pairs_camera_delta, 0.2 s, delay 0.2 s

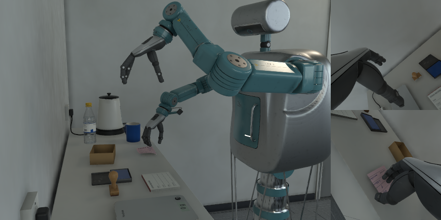R -52 155 1538, 4 98 18, -83 13 -55, 41, tips 15 19 124, 21 75 126, 4 75 125. L -71 -97 1020, 0 99 16, 97 -4 23, 96, tips 15 12 123, 21 -106 124, 4 -106 125. Camera 454, 0 -99 -16

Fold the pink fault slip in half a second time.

R: position x=-2 y=-1 z=+0 rotation rx=-0.5 ry=-17.4 rz=-2.5 grip=+9 thumb thumb_x=+0 thumb_y=-5 thumb_z=+0 index index_x=+0 index_y=+5 index_z=+0 middle middle_x=+0 middle_y=+4 middle_z=+0 | L: position x=+0 y=+0 z=+0
